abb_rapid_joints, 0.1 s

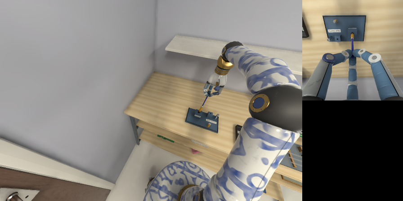R joints 6 29 20 72 -10 81 -47, 572 63 240, 0 0 -100, 50 87 0, 1, tips 0 -9 147, 8 4 147, -8 4 147. Torso joints 453. Base. Camera 12 184 695, 61 28 -74, 41 -91 0
MoveAbsJ [5.8,29.5,20.2,71.6,-9.9,80.8,-46.6], vmax, fine, tool0;
g_MoveTo 1.4;
Set_thumb [0.0,-8.7,146.8];
Set_index [7.8,4.0,147.1];
Set_middle [-7.5,4.2,147.0];
Set_torso [452.7];
Set_base [0.0,0.0,0.0];

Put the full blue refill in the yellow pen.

MoveAbsJ [6.1,29.9,19.9,76.1,-10.1,75.9,-46.3], vmax, fine, tool0;
g_MoveTo 0.4;
Set_thumb [0.0,-3.8,144.9];
Set_index [-2.1,-0.6,141.7];
Set_middle [2.2,0.2,141.6];
Set_base [0.1,-0.1,0.0];
